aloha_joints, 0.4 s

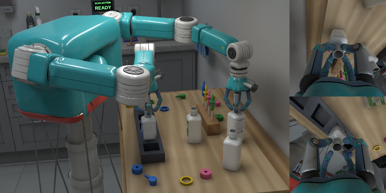R joints 82 14 -73 109 -99 93 -6, 282 36 165, 0 0 -100, 44 -90 0, 40, tips 0 -26 123, 26 0 123, 0 27 123, -27 0 123. L joints 84 28 -77 53 -89 84 -49, 590 150 157, 0 0 -100, 0 -100 0, 20, tips 0 18 122, 17 0 122, 0 -15 122, -17 0 122. Torso joints 533. Base. Camera 744 -1122 730, -35 86 -38, 93 36 -5
[1.466, 0.494, -1.352, 0.929, -1.551, 1.459, -0.856, 0.16, 0.000, 0.018, 0.122, 0.017, 0.000, 0.122, 0.000, -0.015, 0.122, -0.017, 0.000, 0.122, 1.433, 0.247, -1.279, 1.907, -1.722, 1.617, -0.108, 0.31, 0.000, -0.026, 0.123, 0.026, 0.000, 0.123, 0.000, 0.027, 0.123, -0.027, 0.000, 0.123, 0.533, 0.000, 0.000, 0.000]

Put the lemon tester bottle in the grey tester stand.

[1.580, 0.600, -1.303, 1.113, -1.478, 1.593, -0.688, 0.04, 0.000, 0.002, 0.114, -0.006, 0.000, 0.108, 0.000, 0.006, 0.109, 0.006, 0.000, 0.108, 1.483, 0.434, -1.138, 2.073, -1.559, 1.701, -0.104, 0.31, 0.000, -0.027, 0.123, 0.026, 0.000, 0.123, 0.000, 0.027, 0.123, -0.027, 0.000, 0.123, 0.533, 0.000, 0.000, 0.000]
